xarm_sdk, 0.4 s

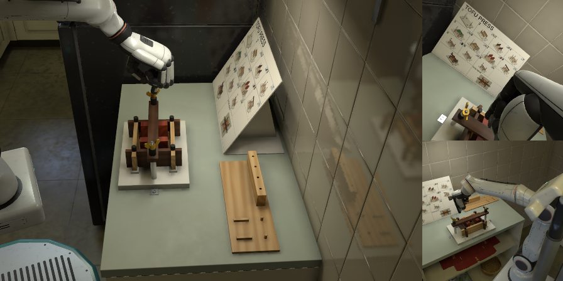R 564 -9 192, 0 -1 -100, 94 -34 0, 0, tips 29 62 114, 25 65 176, 9 62 106, -14 57 94, -32 55 85. Base. Camera 204 -1141 950, 34 70 -62, 91 -41 3
arm.set_servo_cartesian([564.1, -9.3, 192.4, 179.8, 0.5, 70.2])
arm.set_gripper_position(0)
arm.move_thumb(29.4, 62.5, 113.9)
arm.move_index(24.9, 65.5, 176.0)
arm.move_middle(8.8, 61.8, 105.6)
arm.move_ring(-14.1, 56.7, 94.2)
arm.move_little(-31.6, 55.1, 84.6)
base.move(0.0, 0.0, 0.0)

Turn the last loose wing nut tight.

arm.set_servo_cartesian([574.2, 17.0, 186.6, 179.9, 0.0, 70.4])
arm.move_thumb(29.4, 63.0, 113.5)
arm.move_index(23.9, 67.5, 176.9)
arm.move_middle(8.9, 61.6, 106.3)
arm.move_ring(-14.1, 56.5, 94.0)
arm.move_little(-31.6, 55.1, 84.5)
base.move(0.1, -0.2, 0.0)
